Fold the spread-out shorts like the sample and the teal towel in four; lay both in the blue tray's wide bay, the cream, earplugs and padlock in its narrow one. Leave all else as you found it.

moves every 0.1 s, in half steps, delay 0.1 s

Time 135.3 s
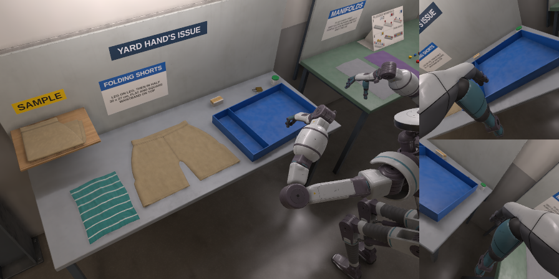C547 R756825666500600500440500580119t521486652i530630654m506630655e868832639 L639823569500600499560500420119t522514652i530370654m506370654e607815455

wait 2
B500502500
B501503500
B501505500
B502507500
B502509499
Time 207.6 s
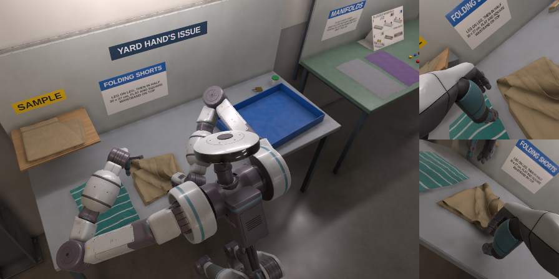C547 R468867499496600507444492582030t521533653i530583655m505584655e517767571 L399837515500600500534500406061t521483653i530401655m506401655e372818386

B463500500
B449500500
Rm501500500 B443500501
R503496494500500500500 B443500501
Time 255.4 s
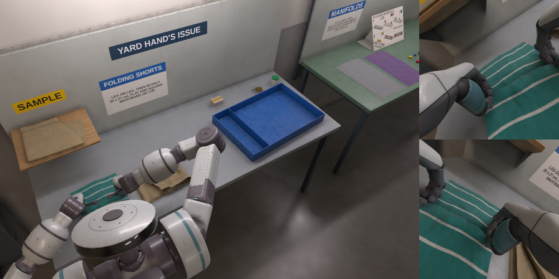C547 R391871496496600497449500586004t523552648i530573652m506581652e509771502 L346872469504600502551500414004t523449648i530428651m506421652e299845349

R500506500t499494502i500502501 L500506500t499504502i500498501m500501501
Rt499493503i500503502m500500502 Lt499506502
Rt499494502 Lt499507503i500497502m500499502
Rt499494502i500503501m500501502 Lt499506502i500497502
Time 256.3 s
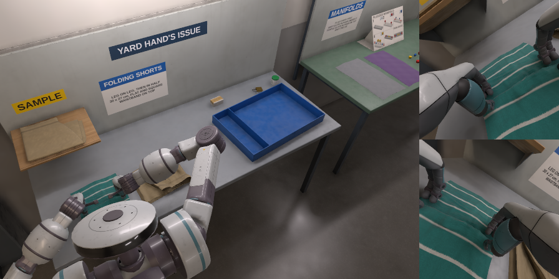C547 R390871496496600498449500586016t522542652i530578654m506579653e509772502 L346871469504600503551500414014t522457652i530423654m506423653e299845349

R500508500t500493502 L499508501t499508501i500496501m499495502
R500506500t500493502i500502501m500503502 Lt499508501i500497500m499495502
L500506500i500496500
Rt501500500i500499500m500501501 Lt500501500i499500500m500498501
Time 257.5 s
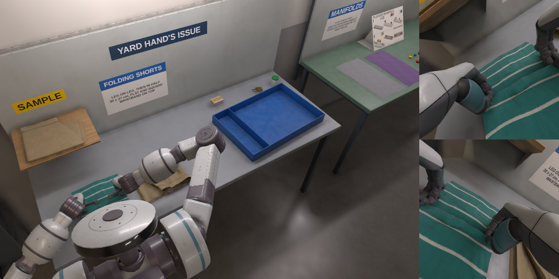C547 R390871496496600497449500586000t523553649i530570652m506572652e509772503 L346872469504600502551500414000t522444648i530432652m506429651e299845349

Rt499495502i500501501m500501501 Lt500500501i499503500m500500502
Rt499495502i500502501 Lt500504502i500501501m500499502
R500508500t499495501 Lt500505503i500500501
Rt499497501i500502501m500501501 L500508500t500504502m500498502
Rt499496501i500502501 Lt500506502i500497501m500497502
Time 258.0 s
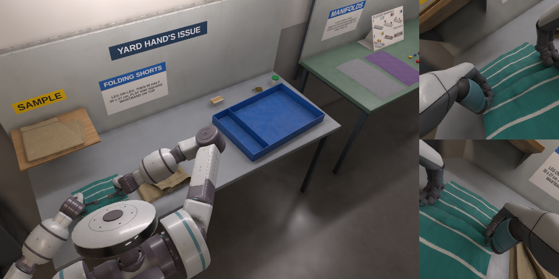C547 R390871496496600498449500586003t522549651i530571653m506572653e509772503 L346872469504600503551500414000t522448650i530432653m506429652e299845349

Rt499496502i500501501m500500502 Lt500507502i500496501m500496502
R501508501t500502500i500499500m500501501 L500508500t499509503i500495502m499498503
Rt501510497i500494498m500498500 Lt499509503
R501508501t501514496i500491497m500497499 Lt499509503i500496502m499498503
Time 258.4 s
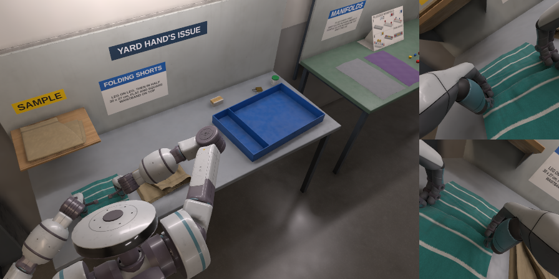C547 R390871496496600498449500586003t522548652i530571654m506572653e509772503 L346871469504600503551500414003t522453652i530429654m506429653e299845349

Rt502519493i500488495m500494498 L499508501t500502501i500501500m500500501
Rt502517493i499488495 Lt501493498i500506498m500501499
Rt501515494i499489496 L499508499t501485495i500511496m500504498
Rt501512495i499490497
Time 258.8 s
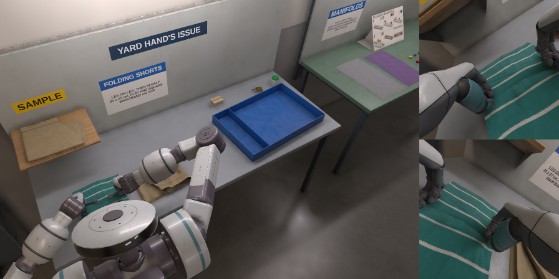C547 R390871496495600497449500586000t522555650i530567653m506569652e509772503 L346871469504600502551500414000t522452652i530431654m506431653e299845349

Rt503520491i500485494m500494498 Lt502482493i500511496m501505498
Rt503522489i500483492m500493497 Lt503476489i499516493m501507497
R501508501t503523489m501493497 Lt503476489
Rm501493497 L499506501t503476489m500506498
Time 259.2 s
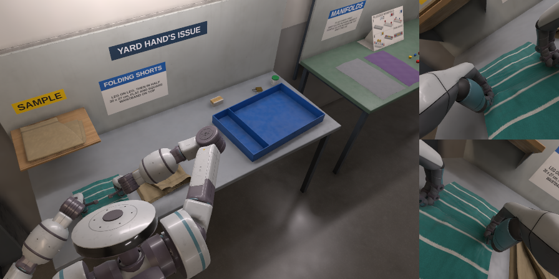C547 R390871496495600497449500586000t522556650i531566653m506568652e509772502 L346872469504600502551500414000t522446650i530434653m506435652e299845349

Ri497484493 Li500517492
L499506501i500518492
L499508501t504476488m501506497
Rt504523489i499482492
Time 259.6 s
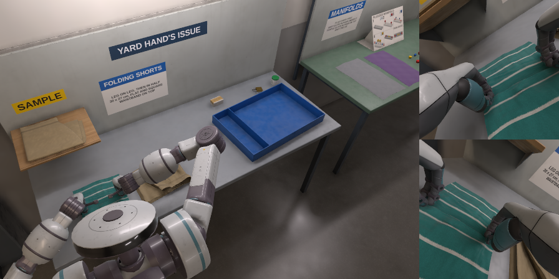C547 R390871496495600497449500586000t521556650i529567653m506568652e509772503 L346872469504600502551500414000t521445650i529433653m506435652e299845349

Ri500482492
Lt504476489m500506497
R501508501
L497506500
Li500519492
Lt504475488
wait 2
R501500501 L499498501
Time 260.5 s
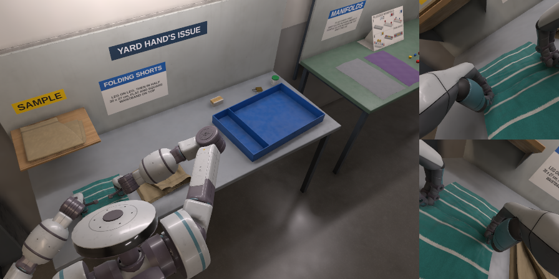C547 R390871496495600497449500586000t521556650i530567653m506568652e509772503 L346872469504600502551500414000t521445651i530434654m506435652e299845349

R503490500 L497490500
R501482501m500493497 L497482500
R501476501 L499476499
R501472501 L501472499i499520491
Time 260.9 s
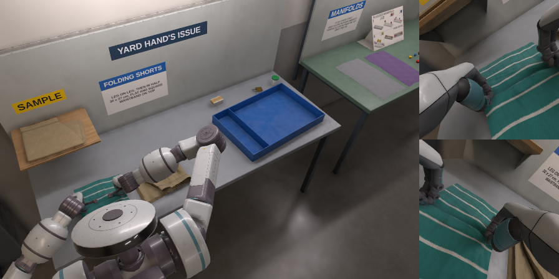C547 R390869496496600497449500586000t521557650i530567653m506566652e510771502 L345869469504600502551500414000t521444650i530433654m506438651e299845349

R501470501 L500470500m500504499
R500470500 L500468500
R500476500t505522490 L500474500
R500486500 L500486500
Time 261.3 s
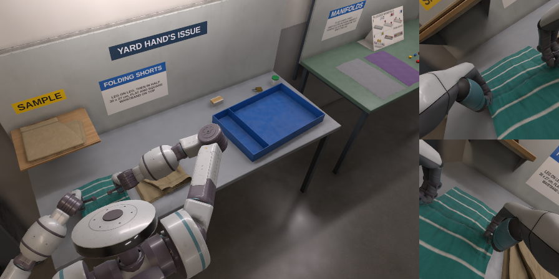C547 R391863496496600497449500586000t521557650i530567653m506564651e511768502 L346863469504600502551500414000t520444650i526432654m506439651e298843351

Ri499481492 Lt505475488i503521491
Rt501492503i500502501m500504503
Rt500488503i499503501m500507503 Lt505478490i503519492m500502498
Ri499503501 Lt503485493i502514494m500500499
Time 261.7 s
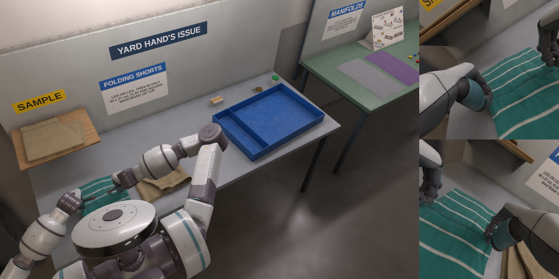C547 R391862496496600497449500586000t521555651i531568654m506565653e512767502 L345862469504600502551500414000t520444650i528433654m506439651e298843352

R499502501 L500502503500502500500t501499499i501504499m500495502
R499502501501498499500t500494501i500504500m500504501 L501502504t499513502i500493501m499489504
R500502503t501498501i500502500m500502501 L501502504499502501500i500494502m499491504
R500502503t501495500i500505500m500505500 L500502503499502501500t500513502i501492501m500492502
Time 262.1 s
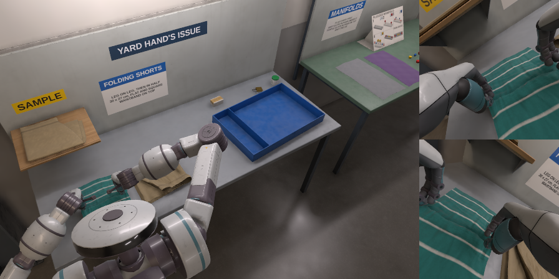C547 R391862496496600498448500585008t521544653i530572654m506572654e511767502 L346862470504600502550500414000t521450651i530431654m505431654e298843352

R500502503500498500500t500499500i500501500m500501500 L500502503500504500500t500506501i500497500m500497500
R499502501t500496500i500504500m500504500 L501502504t500506501i500495500m500495500
R499502501t500499500i500501500m500501500 L498502504501502501500t500502500i500498500m500498500
R499502501t500495500i500504500m500504500 L500502506500502503500t501504500i500496500m500495500
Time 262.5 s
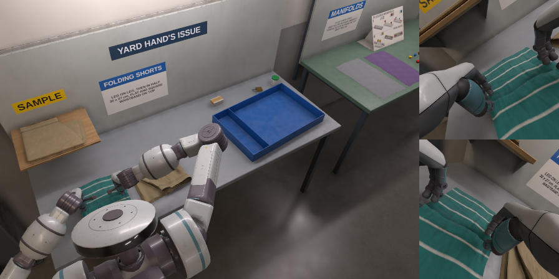C547 R390863496496600498447500585014t521541653i530575655m506575655e511767502 L346863470504600502549500413015t520460653i531424655m505425655e298843352

R497502503501498499500t500499500i500501500m500501500 Lt501501500i500499500m501498500
R497502503t500496500i500504500m500504500 L501502504500502500500t501504501i499496500m500495500
Rt500499500i500501500m500501500 L500504503500504500500t500501501i499499500m500498500
R499502501t500496500i500504500m500504500 L500504503t500504500i499496499m500496499
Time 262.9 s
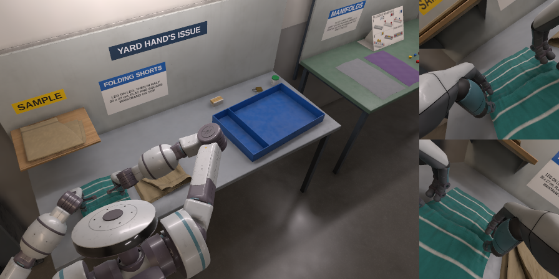C547 R390863497497600498446500584020t521538653i530578655m506579655e511767502 L346863471503600502547500412022t521463653i530421655m505421655e298842353

R500502503500498500500t500499500i500501500m500501500 L501502504t500500499i500500499m501500500
Rt500496500i500504500m500504500 L501502504500502500500t500503500i500497500m500497500
R500502503500498497500t500499500i500501500m500501500 L501502504t500501500i500499500m500499500
R499502501t500496500i500504500m500504500 L500502503499504501500t500505500i500495500m500495500
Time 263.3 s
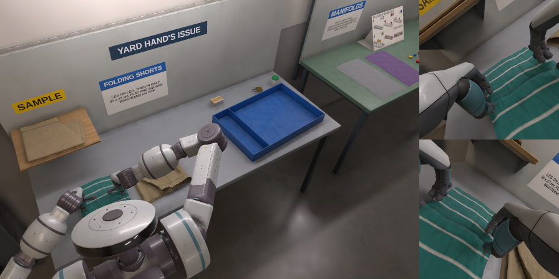C547 R390863497497600498446500584026t521535653i530581655m506582655e511767502 L346864472503600501546500411026t521465653i530419655m506419655e298843353

R497502500501498499500t500499500i500501500m500501500 L500502503t500501500i500499500m500499500
R499504501t500496500i500504500m500504500 L500502503t500504500i500496500m500496500
R499502501500498500500t501499500i500501500m500501500 L501502504500502500500t500501500i500499500m500499500
R500502503t501496500i500504500m500504500 L501502504t500505500i500495500m500495500
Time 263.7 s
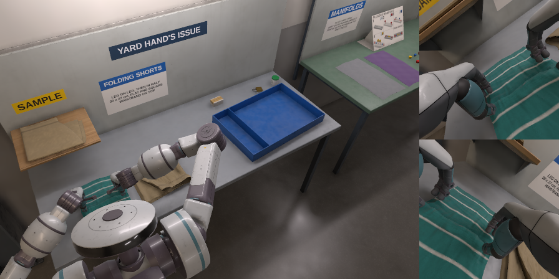C547 R390864498498600499445500583032t521532653i530584655m506585655e510767502 L346864472502600501544500410033t521468653i530415655m506415654e298842354

Rt500499500i500501500m500501500 L501502504501504501500t500501500i500499500m500499500
R499504501501498499500t500496500i500504500m500504500 L501502504t500504500i500496500m500496500
R499502501t500499500i500501500m500501500 L498502504499502501500t501501500i500499500m500499500
R499502501t500495500i500504500m500504500 L498502504499502501500t501505500i500496500m500496500
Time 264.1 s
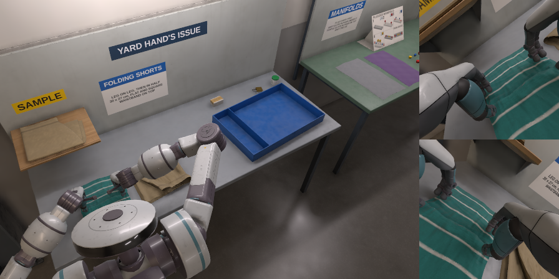C547 R389864498499600499444500583038t521529653i530588655m506588655e510767502 L346864473501600501542500409039t521471653i530412655m506412654e298842354

R500502503t500499500i500501500m500501500 L501502504t500502500i500499500m500499500
R500506503t500496500i500504500m500504500 L503504503500502500500t500505500i500496500m500496500
R500508500t500499500i500501500m500501500 L501508501t500501500i500499500m500499500
R500512500t500495500i500504500m500504500 L499512499t500504500i500496500m500496500
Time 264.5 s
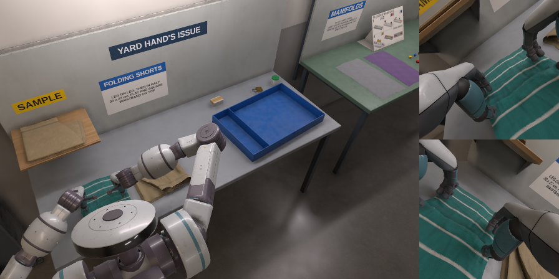C547 R389865498499600499444500583044t521526653i530591655m506591655e509767502 L346865474501600500541500409046t521475653i530409655m506409654e298842355

R500512500t500499500i499500500m500500499 L499512499t500501500i500499500m500499500
R500512500t500496500i500503500m500503500 L500512500t500504500i500496500m500496500
R500510500t500499500i500501500m500501500 L500512500t500501500i500499500m500499500
R500512500t500496500i500504500m500504500 L500512500t500504500i500496500m500496500
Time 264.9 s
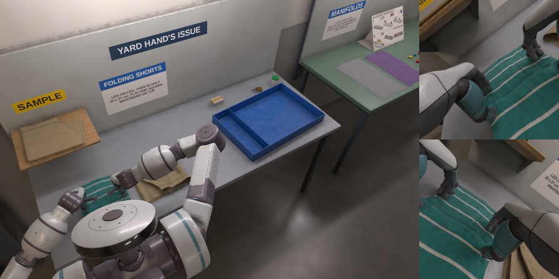C547 R389867498499600499444500583049t521523653i530593655m506593654e509769502 L346867474501600500541500409052t521478653i530406655m506406655e299843354

R500512500t500493500i500507500m500507500 L500510500t500507500i500494500m500494500
Rt500490500i500510500m500510500 Lt500510500i500491500m500491500
Rt500489500i500511500m500511500 Lt500511500i500489500m500489500
Rt500488500i500511500m500511500 L500500500t500510500i500490500m500490500
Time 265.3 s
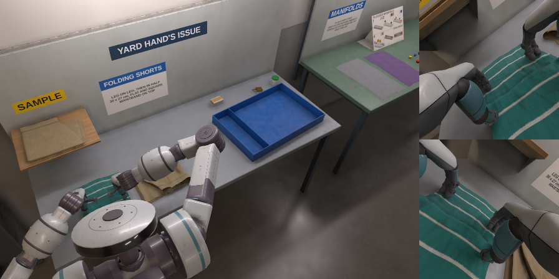C547 R389869498499600499444500583066t521515653i530601655m506601655e509770502 L346869474501600500541500409067t521486653i530398655m506398655e299844353

Ri500507500
hold
hold
R500502500 L500502500
R500506500 L500504500
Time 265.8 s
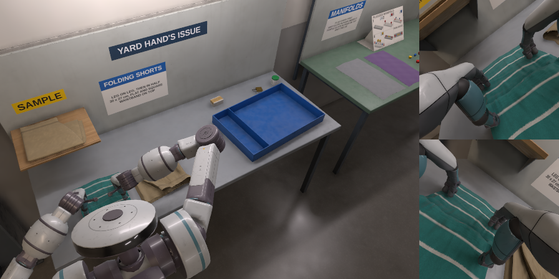C547 R389869498499600499444500583084t521505653i530610655m506610654e509770502 L346869474501600500541500409083t521494653i530390655m506390655e299844353

R500508500 L500508500
R500508500 L500508500
R500508500 L500510500
R500508500 L500508500
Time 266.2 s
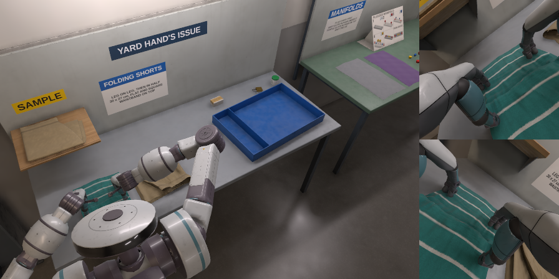C547 R389870498499600499444500583085t521505653i530610655m506610654e508771503 L346870474501600500541500409083t521494653i530390655m506390655e299844353

R500510500 L500510500
R501510499 L500510500
R501510499499498499500
Rt501501500
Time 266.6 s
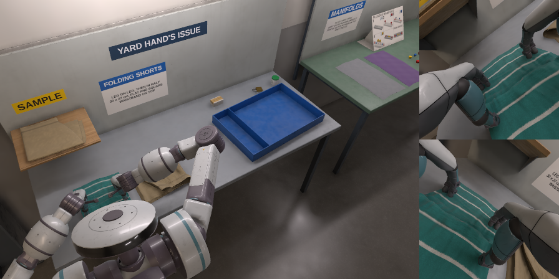C547 R389871498499600500444499583085t521505653i530610655m506610654e508772503 L346871474500600501541501409083t521494653i530390655m505390654e300845353

R500508500
Lt501501500
R500510500t500502500m500499500 Lt501499501i500501500m501501501
Rt500508500i500496500m500497500
Rt501513500i500493500m500496500 L500510500
R500508500t501515500i500492500m500495500
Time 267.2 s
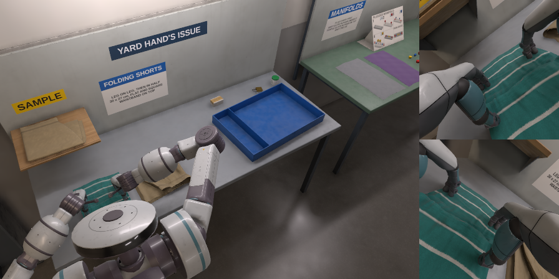C547 R389871498499600500443500582084t521506653i530609655m505610654e508772503 L346871474500600501541501409083t521494654i530391655m506390654e300845353

Rt501510500m500495500 Lt500494500i500504500m500503500
Rt500505500i500496500m500495500 L500510500t501486499i500509500m500505499
Ri500497500m500496501 L500508500t501479499i500513500m500507499
Rt500501500m500497501 Lt501483499m500507500
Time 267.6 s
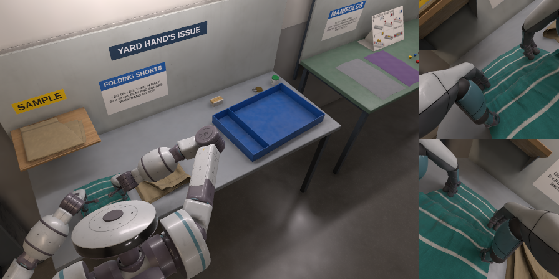C547 R389871498499600499443500582066t522517653i530602655m505604654e508771503 L346871474501600501541500409076t521490654i530395655m506392654e300845353

Rt500501500i500499500 Lt501491499
Rt500497500i500502500m500501500 L499508501t500503500i500498500m500500501
Rt500493500i500505500m500504500 Lt499513501i500492500m500496501
Rt500491500i500506500m500505500 Lt499516501i500489500m500494501
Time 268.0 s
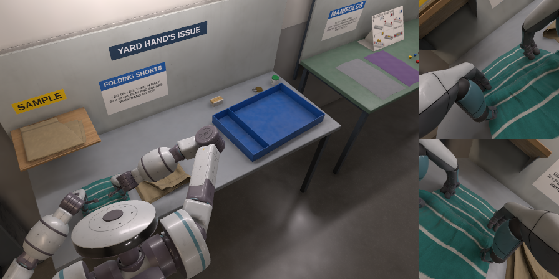C547 R389871498499600500443500582064t522517653i530601655m506602654e508771503 L346871474501600501541500409054t522476653i530403655m506399654e300845353

Rt500491501i500506500m500505501 Lt500515500m500494500
Rt500493500m500505501 Lt500511500m499495501
Ri500503500 Lt500507500i500499500m499495501
R500510500i500501500m501504501 Lt500504500
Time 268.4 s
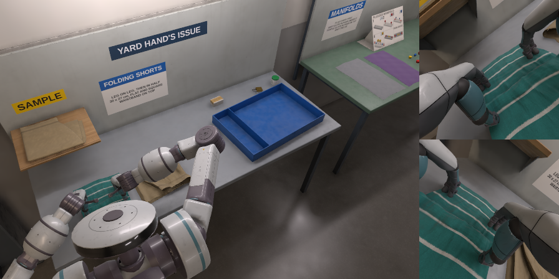C547 R389871498499600500443500582079t521508653i530608655m505606654e508771503 L346871474501600501541500409078t521492653i530393655m506394654e300845353

Rt500501500m500501501 L499510501t500498500i500501500m500500501
Rt501509500i500495500m500497500 Lt501486500i500507500m500505500
Rt501517500i500490500m500494500 Lt501473498i500515499m501509499
Rt501525498i500485499m500491499 Lt502465496i500520498m501512498
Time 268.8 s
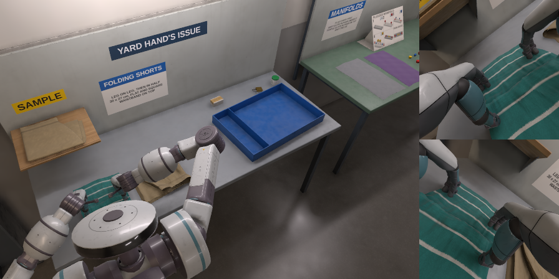C547 R389871498499600500443499582080t521507653i530608655m506607654e508772503 L346871474500600501541501409079t521493653i530394655m505393654e300845353

Rt501523498i500486499m500491499 Lt502471496i500518498m500512499
Rt501514498m500491499 Lt501486498m500511500
Rt500503500i500496500m500495500 Lt500498500i500504500m500507500
Rt500493501i500503500m500501501 Lt499511502i500494501m500498501
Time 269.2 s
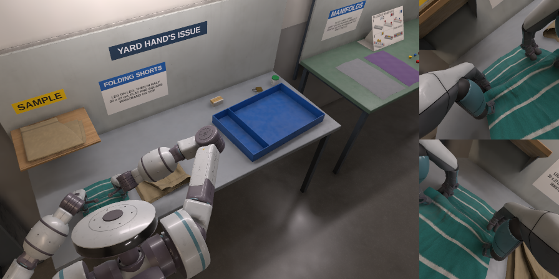C547 R389871498499600500443500582042t522532651i530593654m506596653e508772503 L346872474501600501541500409027t523459650i530416653m506408653e300845353

Rt499484502i500509501m500507501 Lt499522503i500484502m500489502
Rt499481502i500511501m500509501 Lt499525503i500481502m500486502
Rt499482501i500509500m500508501 Lt499523502i500484501m500488502
Rt500486500i500506500m500506501 Lt500517501i500489500m500491501
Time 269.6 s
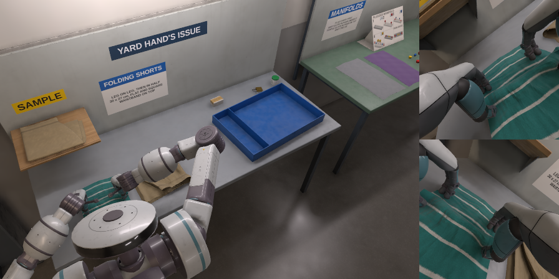C547 R389871498499600500443500582057t521522653i530599655m506600654e508772503 L346871474501600501541501409053t522476653i530403655m506402654e300845353

Rt500490500i500504500 Lt500512500i500497500
Rt501494500i500501500 Lt500507499i500501500m500495500
Rt501502500m500501501 Lt500496500i500504500m500501501
Rt501514500i500493500m500497500 Li500504500
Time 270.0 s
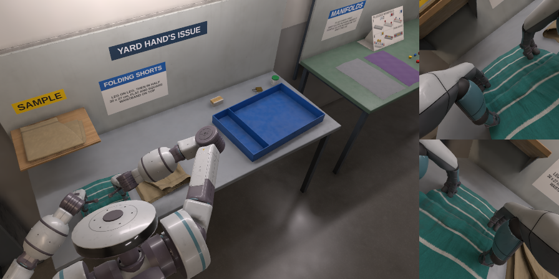C547 R389871498499600500443500582076t521508653i530605655m506603654e508772503 L346871474501600501541500409077t521493653i530395655m506396654e300845353

Rt501527498i500486499m500493499 Lt500493500m500503501
Rt502537495i500479498m500489499 Lt500495500
Rt502529495m500489499 Lt501500500m500501500
Rt501513498m500491500 Lt501494500i500505500m500503500
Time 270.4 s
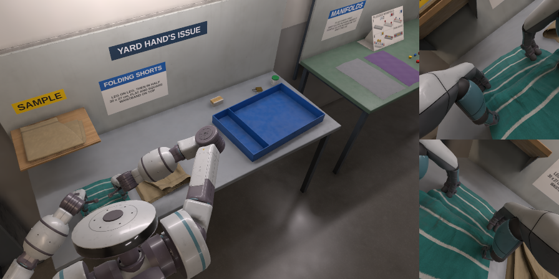C547 R389871498499600499443500582043t522531652i530592654m506596653e508771503 L346871474500600501541501409070t521488653i530399655m506398654e300845353

Rt500498501i500497500m500494500 Lt501486499i500510499m500505499
Rt499493503i500500501m500496501 Lt501481498i500513498m500507499
R500508500t499492502i500501501 L500508500t501486499i500509499m500506500
R500510500t499494502m500498501 Lt500494500i500505500m500505500
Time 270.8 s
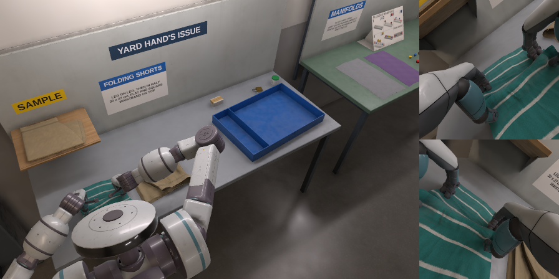C547 R389871498499600500443500582024t523541650i530583653m506587653e508772503 L346871474501600500541500409053t522478653i530407654m506403653e300845353

Ri500501501 Lm500505501
Rt499496502i500502501 L497510500t500502501
Rt500495501i500503501m500501501
R501510499t500489501i500508501m500506501 L499510499t500506501i500496501m500497501
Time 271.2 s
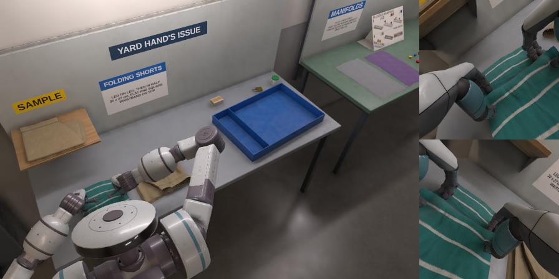C547 R389871498499600500443500582026t522538652i530583654m506585653e508772503 L346871474501600501541500409041t522472652i530412654m506409654e300845353

Rt499482501i500513501m500512501 L500510500t499510501i500490501m500492501
Rt500481501i500515501m500514501 Lt499512501i500489501m500491501
Rt500484501i500513500m500513500 Lt500511500i500490500m499491500
Rt500488500i500509499m500510500 Lt500508500i500493500m499494500
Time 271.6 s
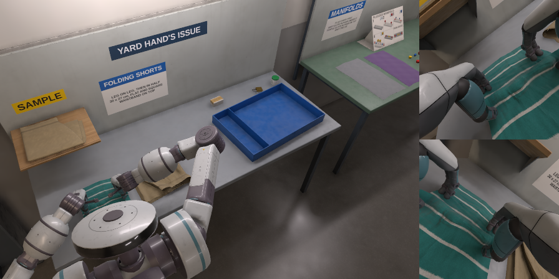C547 R389871498499600500443500582050t521524653i530594655m506594654e508772503 L346871474501600501541500409054t521479653i530405655m506404654e300845353

R501510501t500491500i500506499m500507500 L499510501t500506500m499495501
Ri500502500 Li500497500m500497501
Rt500501501i500500501m500503501 Lt500498500i500499500m500499501
Rt501514500i500492501m500498501 Lt501490500i500505500m500502500
